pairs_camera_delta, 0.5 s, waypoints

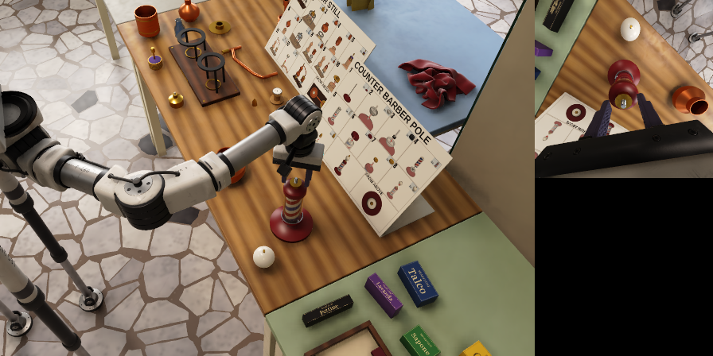R 69 3 1208, -2 60 80, -98 -17 11, 46. Base. Camera 1180, 2 -60 -80

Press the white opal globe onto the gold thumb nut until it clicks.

position x=-28 y=+22 z=-47 rotation rx=-6.7 ry=-9.1 rz=-11.2 grip=+33 | base forward=+0 left=+0 turn_left=+0.0
